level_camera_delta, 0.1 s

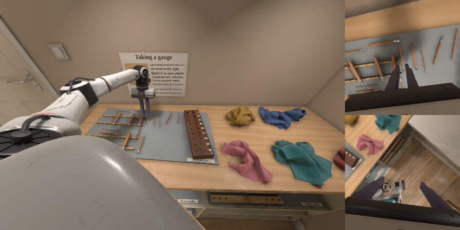R 344 213 -122, 7 99 13, 51 8 -86, 128. L -170 481 557, -1 98 -18, 100 0 -8, 20. Base. Head 42 41. Camera 544, 0 66 75, 100 0 0

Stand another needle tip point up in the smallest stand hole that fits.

R500500500 L500505499500500500500 B500500500 E499500
